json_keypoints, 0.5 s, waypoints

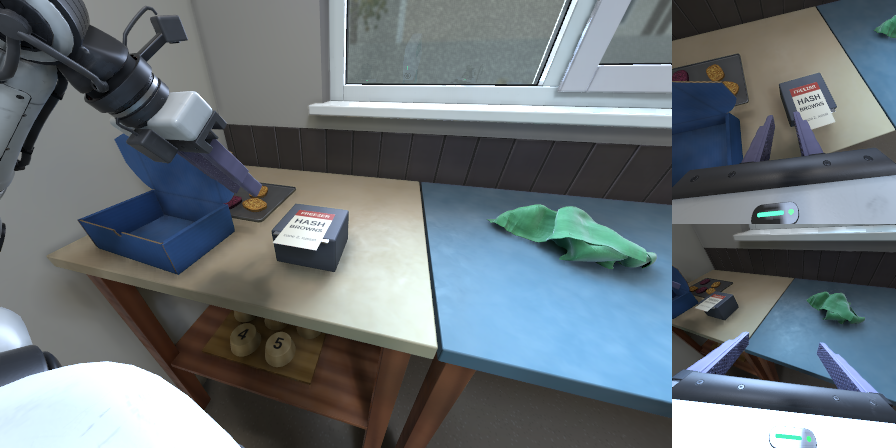R 412 -223 228, 59 60 -54, 60 -78 -20, 128. L 362 396 189, 60 5 -80, 16 -99 6, 36. Base. Head 34 33. Camera 144 50 350, 69 48 -54, 57 -82 0
{"right": {"points": [341.2, -294.8, 293.1, 368.1, -165.8, 243.0, 456.8, -280.5, 213.7]}, "left": {"points": [289.9, 390.9, 285.1, 366.0, 369.0, 190.7, 357.3, 423.9, 187.4]}, "base": [0.0, 0.0, 0.000], "head": [0.601, 0.570]}

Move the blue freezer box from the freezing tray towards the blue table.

{"right": {"points": [487.4, -294.6, 299.8, 462.7, -176.9, 226.3, 595.5, -242.2, 226.0]}, "left": {"points": [219.6, 521.1, 201.5, 307.4, 515.2, 115.3, 293.2, 569.1, 115.1]}, "base": [-0.2, 0.1, 0.000]}
